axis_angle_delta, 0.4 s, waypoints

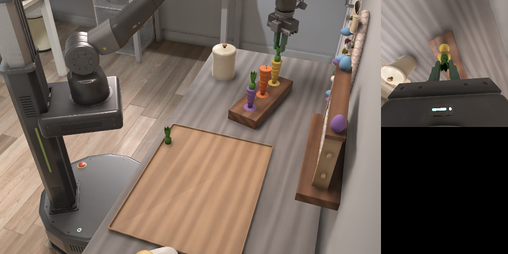R 789 -40 206, 0 0 -100, 45 -89 0, 20. Base. Camera 228 -1293 934, 13 76 -64, 98 -18 -1

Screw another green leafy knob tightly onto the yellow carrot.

position: 0.0 -0.1 0.0; rotation: 0.00 0.01 -1.00 12.8; gripper: 1.5
base: 0.0 0.0 0.0
